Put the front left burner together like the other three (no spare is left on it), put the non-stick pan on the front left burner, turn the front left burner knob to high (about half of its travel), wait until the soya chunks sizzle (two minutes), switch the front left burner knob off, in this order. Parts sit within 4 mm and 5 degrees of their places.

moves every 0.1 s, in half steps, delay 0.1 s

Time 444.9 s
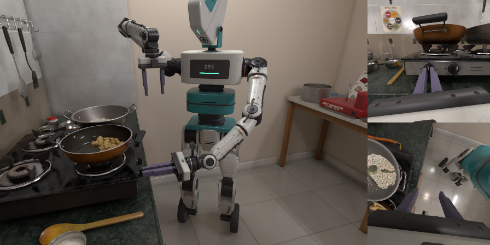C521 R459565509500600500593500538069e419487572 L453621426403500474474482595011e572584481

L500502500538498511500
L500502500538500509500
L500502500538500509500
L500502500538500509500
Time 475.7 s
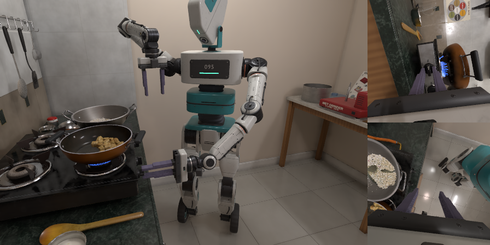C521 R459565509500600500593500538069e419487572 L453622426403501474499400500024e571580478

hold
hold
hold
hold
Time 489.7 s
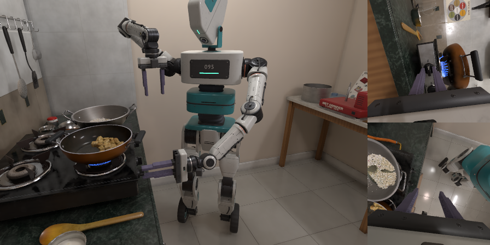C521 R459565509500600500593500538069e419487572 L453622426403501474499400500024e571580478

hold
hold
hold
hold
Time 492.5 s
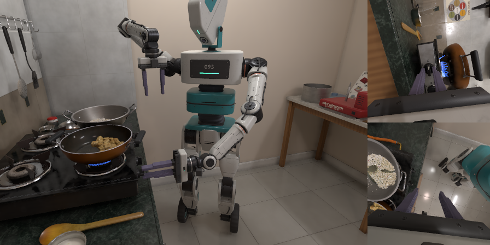C521 R459565509500600500593500538069e419487572 L453622426403501474499400500024e571580478

hold
hold
hold
hold
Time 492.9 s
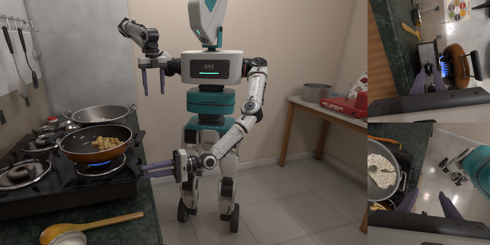C521 R459565509500600500593500538069e419487572 L453622426403501474499400500024e571580478

hold
hold
hold
hold
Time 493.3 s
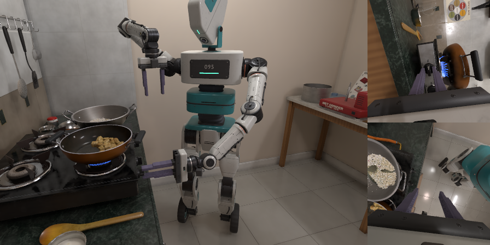C521 R459565509500600500593500538069e419487572 L453622426403501474499400500024e571580478

hold
hold
hold
hold
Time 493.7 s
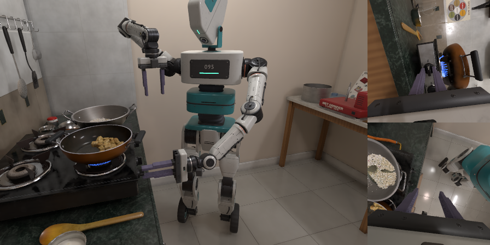C521 R459565509500600500593500538069e419487572 L453622426403501474499400500024e571580478

hold
hold
hold
hold
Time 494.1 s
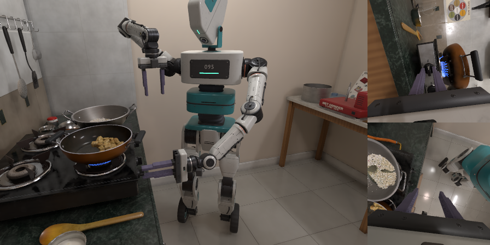C521 R459565509500600500593500538069e419487572 L453622426403501474499400500024e571580478

hold
hold
hold
hold
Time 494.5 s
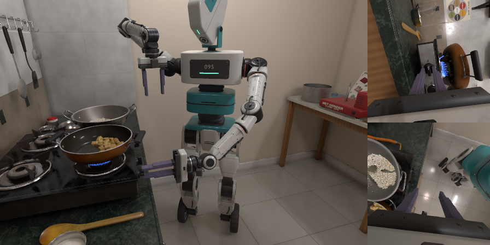C521 R459565509500600500593500538069e419487572 L453622426403501474499400500024e571580478

hold
hold
hold
hold
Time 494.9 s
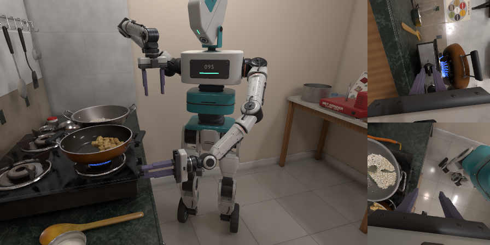C521 R459565509500600500593500538069e419487572 L453622426403501474499400500024e571580478

hold
hold
hold
hold
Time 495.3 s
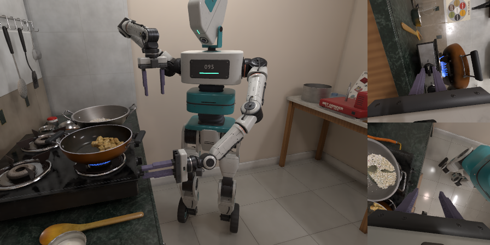C521 R459565509500600500593500538069e419487572 L453622426403501474499400500024e571580478

hold
hold
hold
hold
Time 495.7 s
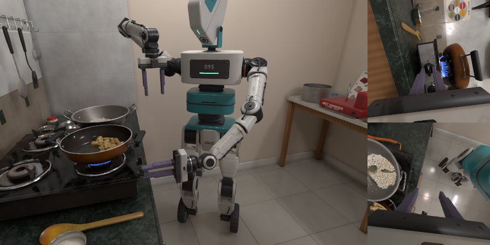C521 R459565509500600500593500538069e419487572 L453622426403501474499400500024e571580478

hold
hold
hold
hold
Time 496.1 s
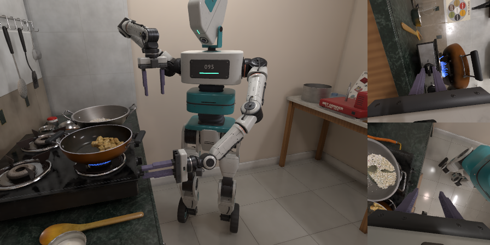C521 R459565509500600500593500538069e419487572 L453622426403501474499400500024e571580478

hold
hold
hold
hold
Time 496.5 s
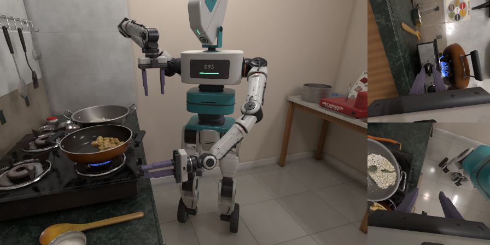C521 R459565509500600500593500538069e419487572 L453622426403501474499400500024e571580478

hold
hold
hold
hold
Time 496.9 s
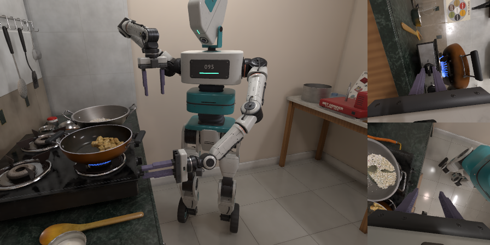C521 R459565509500600500593500538069e419487572 L453622426403501474499400500024e571580478

hold
hold
hold
hold
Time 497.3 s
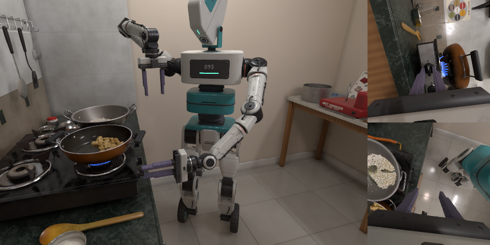C521 R459565509500600500593500538069e419487572 L453622426403501474499400500024e571580478

hold
hold
hold
hold
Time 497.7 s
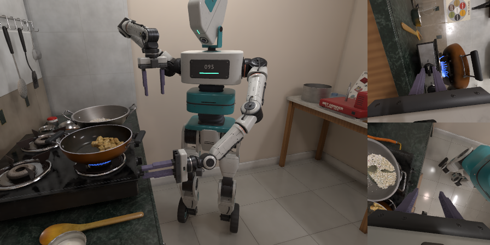C521 R459565509500600500593500538069e419487572 L453622426403501474499400500024e571580478

hold
hold
hold
hold
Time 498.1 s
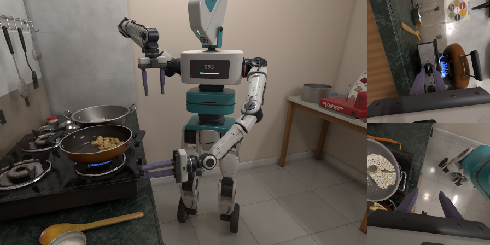C521 R459565509500600500593500538069e419487572 L453622426403501474499400500024e571580478

hold
hold
hold
hold
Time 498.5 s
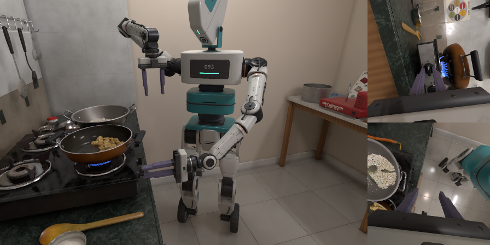C521 R459565509500600500593500538069e419487572 L453622426403501474499400500024e571580478

hold
hold
hold
hold
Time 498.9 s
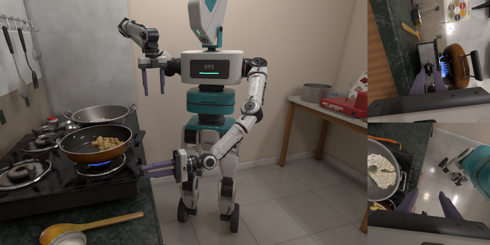C521 R459565509500600500593500538069e419487572 L453622426403501474499400500024e571580478

hold
hold
hold
hold
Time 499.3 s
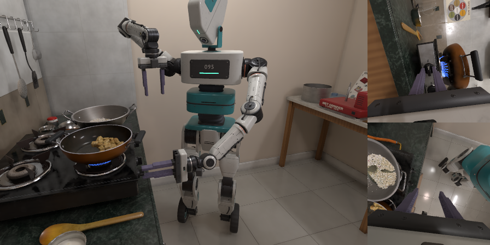C521 R459565509500600500593500538069e419487572 L453622426403501474499400500024e571580478

hold
hold
hold
hold
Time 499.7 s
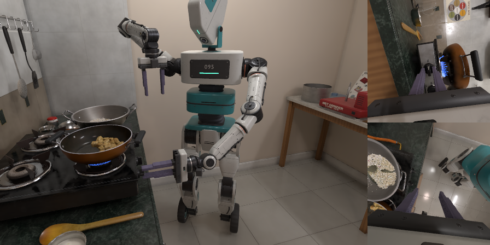C521 R459565509500600500593500538069e419487572 L453622426403501474499400500024e571580478

hold
hold
hold
hold
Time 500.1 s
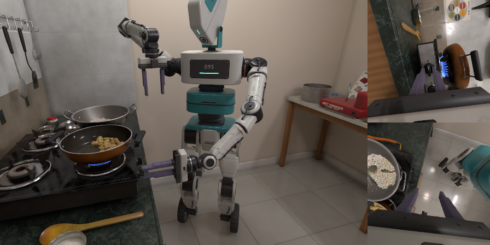C521 R459565509500600500593500538069e419487572 L453622426403501474499400500024e571580478

hold
hold
hold
hold
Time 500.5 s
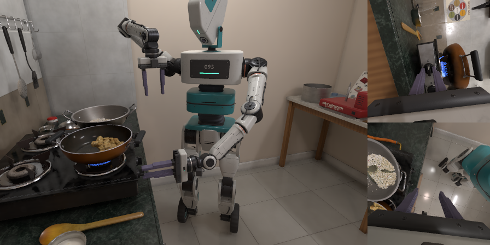C521 R459565509500600500593500538069e419487572 L453622426403501474499400500024e571580478

hold
hold
hold
hold
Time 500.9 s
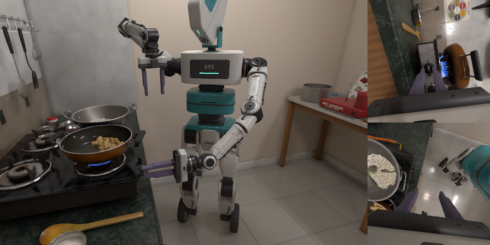C521 R459565509500600500593500538069e419487572 L453622426403501474499400500024e571580478

hold
hold
hold
hold
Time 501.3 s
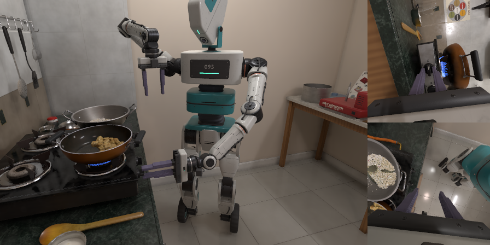C521 R459565509500600500593500538069e419487572 L453622426403501474499400500024e571580478

hold
hold
hold
hold
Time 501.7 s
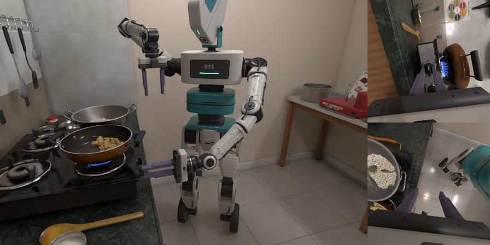C521 R459565509500600500593500538069e419487572 L453622426403501474499400500024e571580478

hold
hold
hold
hold
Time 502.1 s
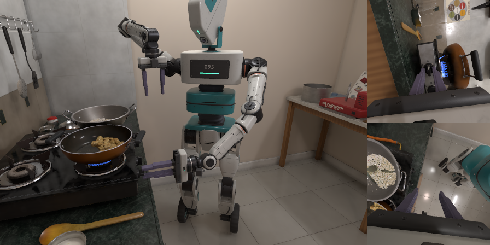C521 R459565509500600500593500538069e419487572 L453622426403501474499400500024e571580478

hold
hold
hold
hold
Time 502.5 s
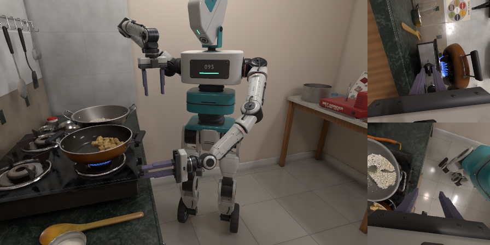C521 R459565509500600500593500538069e419487572 L453622426403501474499400500024e571580478

hold
hold
hold
hold
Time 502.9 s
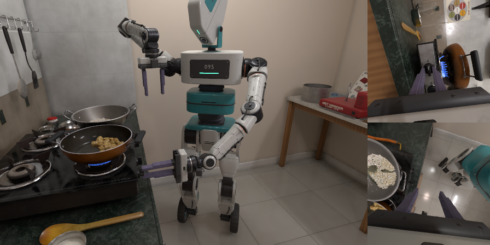C521 R459565509500600500593500538069e419487572 L453622426403501474499400500024e571580478

hold
hold
hold
hold
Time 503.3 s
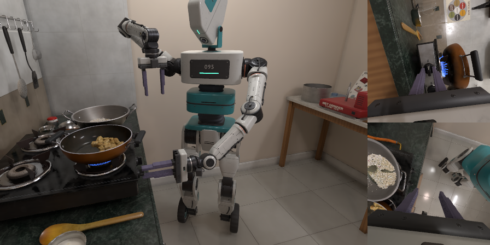C521 R459565509500600500593500538069e419487572 L453622426403501474499400500024e571580478

hold
hold
hold
hold
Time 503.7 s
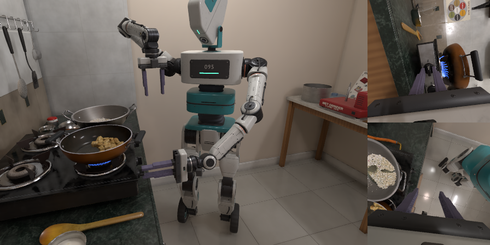C521 R459565509500600500593500538069e419487572 L453622426403501474499400500024e571580478

hold
hold
hold
hold
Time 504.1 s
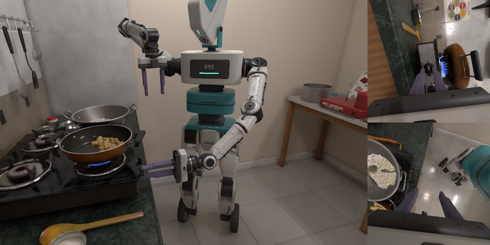C521 R459565509500600500593500538069e419487572 L453622426403501474499400500024e571580478

hold
hold
hold
hold
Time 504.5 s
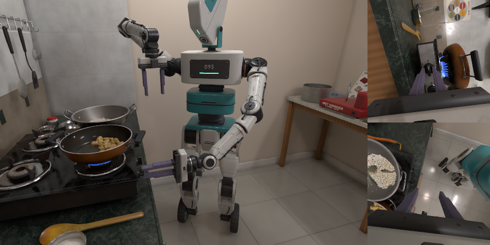C521 R459565509500600500593500538069e419487572 L453622426403501474499400500024e571580478

hold
hold
hold
hold
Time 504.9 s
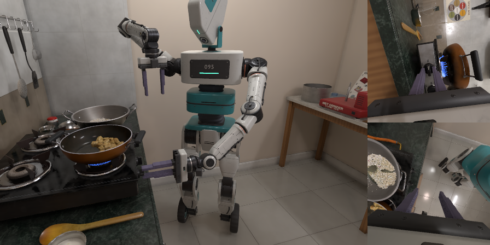C521 R459565509500600500593500538069e419487572 L453622426403501474499400500024e571580478

hold
hold
hold
hold
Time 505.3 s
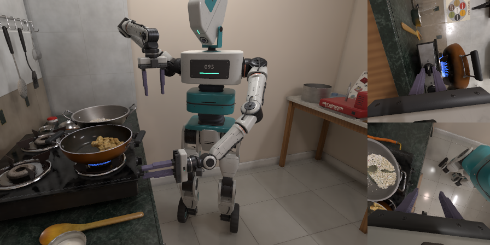C521 R459565509500600500593500538069e419487572 L453622426403501474499400500024e571580478

hold
hold
hold
hold
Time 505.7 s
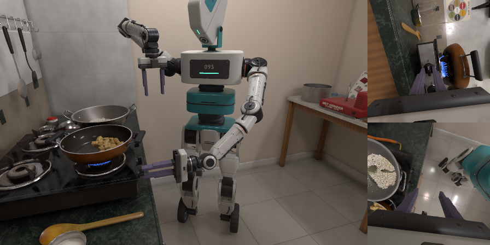C521 R459565509500600500593500538069e419487572 L453622426403501474499400500024e571580478

hold
hold
hold
hold
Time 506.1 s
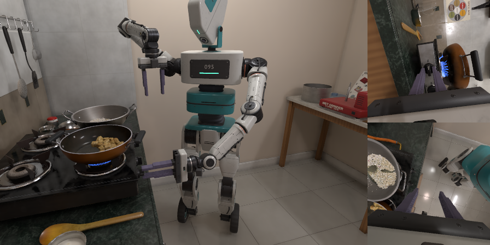C521 R459565509500600500593500538069e419487572 L453622426403501474499400500024e571580478

hold
hold
hold
hold
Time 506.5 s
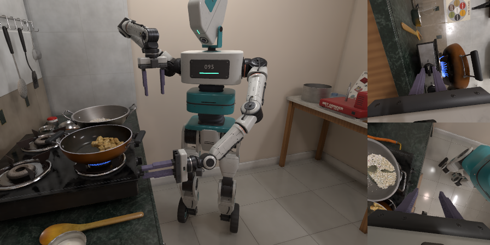C521 R459565509500600500593500538069e419487572 L453622426403501474499400500024e571580478

hold
hold
hold
hold
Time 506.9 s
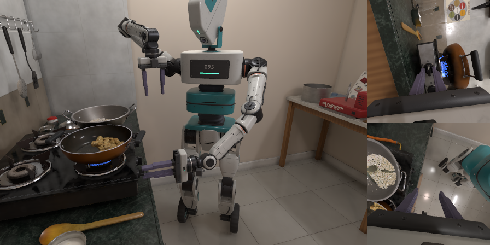C521 R459565509500600500593500538069e419487572 L453622426403501474499400500024e571580478

hold
hold
hold
hold
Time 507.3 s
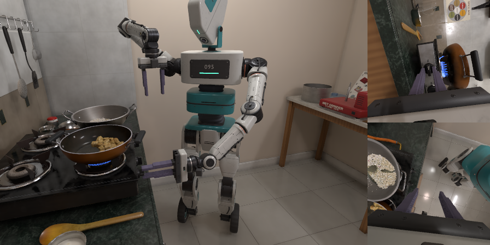C521 R459565509500600500593500538069e419487572 L453622426403501474499400500024e571580478

hold
hold
hold
hold
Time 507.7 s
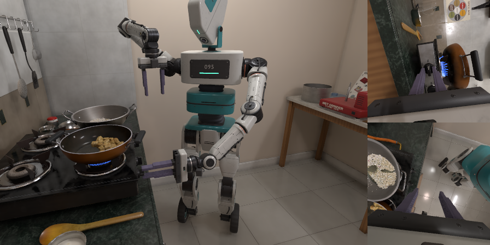C521 R459565509500600500593500538069e419487572 L453622426403501474499400500024e571580478

hold
hold
hold
hold
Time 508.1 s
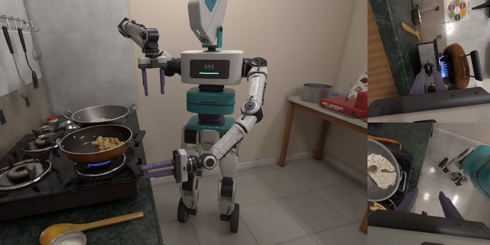C521 R459565509500600500593500538069e419487572 L453622426403501474499400500024e571580478

hold
hold
hold
hold
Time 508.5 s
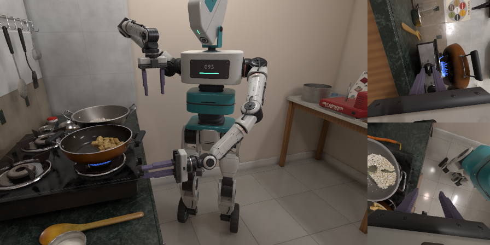C521 R459565509500600500593500538069e419487572 L453622426403501474499400500024e571580478

hold
hold
hold
hold
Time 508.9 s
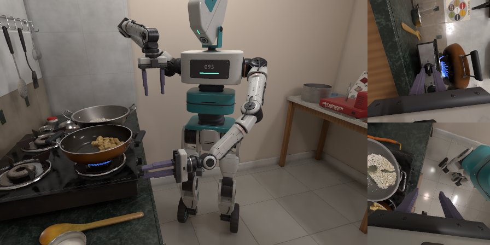C521 R459565509500600500593500538069e419487572 L453622426403501474499400500024e571580478

hold
hold
hold
hold
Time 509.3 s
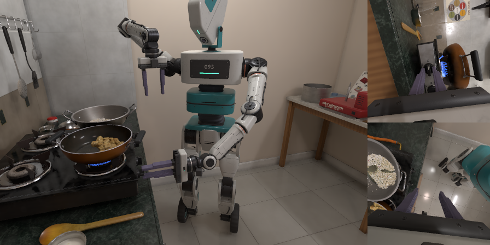C521 R459565509500600500593500538069e419487572 L453622426403501474499400500024e571580478

hold
hold
hold
hold
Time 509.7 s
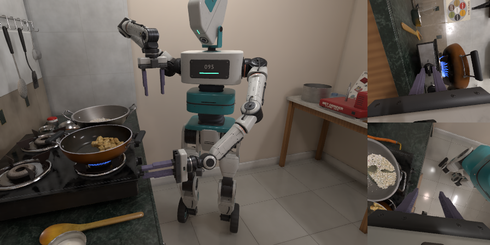C521 R459565509500600500593500538069e419487572 L453622426403501474499400500024e571580478

hold
hold
hold
hold
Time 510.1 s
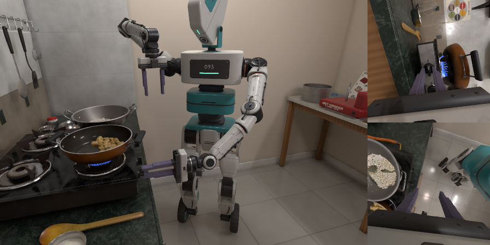C521 R459565509500600500593500538069e419487572 L453622426403501474499400500024e571580478

hold
hold
hold
hold
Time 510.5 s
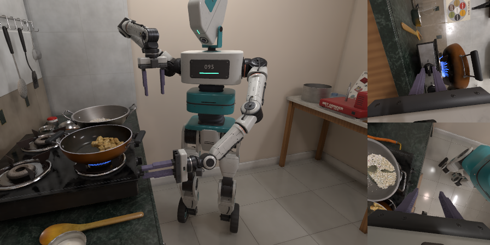C521 R459565509500600500593500538069e419487572 L453622426403501474499400500024e571580478

hold
hold
hold
hold
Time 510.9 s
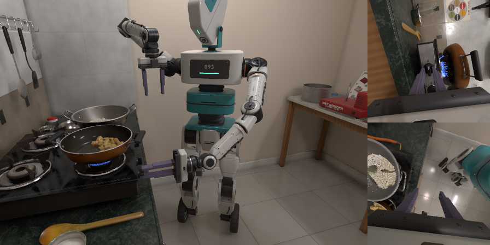C521 R459565509500600500593500538069e419487572 L453622426403501474499400500024e571580478

hold
hold
hold
hold
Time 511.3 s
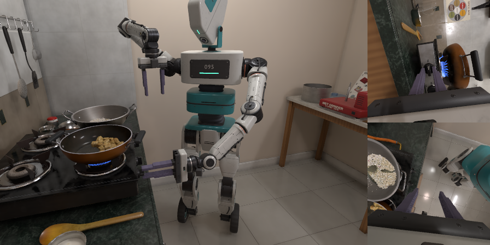C521 R459565509500600500593500538069e419487572 L453622426403501474499400500024e571580478

hold
hold
hold
hold
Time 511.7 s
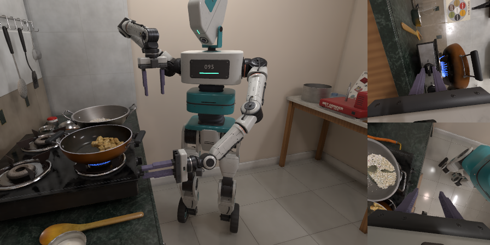C521 R459565509500600500593500538069e419487572 L453622426403501474499400500024e571580478

hold
hold
hold
hold
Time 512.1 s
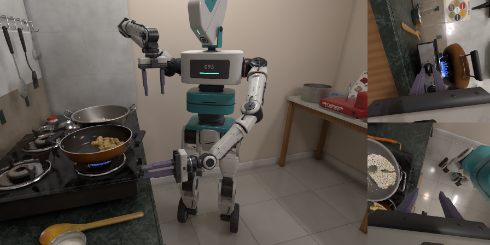C521 R459565509500600500593500538069e419487572 L453622426403501474499400500024e571580478

hold
hold
hold
hold
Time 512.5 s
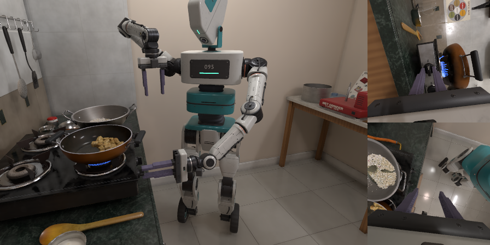C521 R459565509500600500593500538069e419487572 L453622426403501474499400500024e571580478

hold
hold
hold
hold
